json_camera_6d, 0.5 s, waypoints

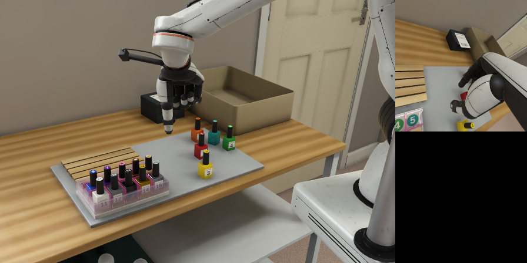R -72 -27 1098, -6 91 42, 9 -41 91, 23, tips 21 35 177, 22 98 178, 9 62 105, -14 57 94, -30 55 85. Camera 593, 4 -90 -43
{"arm": {"position": [-0.072, -0.027, 1.098], "rotation": [-0.994, -0.090, 0.063, 0.095, -0.415, 0.905], "gripper": 0.023, "thumb": [0.021, 0.035, 0.177], "index": [0.022, 0.098, 0.178], "middle": [0.009, 0.062, 0.105], "ring": [-0.014, 0.057, 0.094], "little": [-0.030, 0.055, 0.085]}}

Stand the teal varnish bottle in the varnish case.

{"arm": {"position": [0.055, -0.062, 1.247], "rotation": [-0.996, -0.077, 0.040, 0.068, -0.419, 0.905], "gripper": 0.023, "thumb": [0.021, 0.036, 0.177], "index": [0.021, 0.097, 0.178], "middle": [0.009, 0.062, 0.105], "ring": [-0.014, 0.057, 0.094], "little": [-0.030, 0.055, 0.085]}}
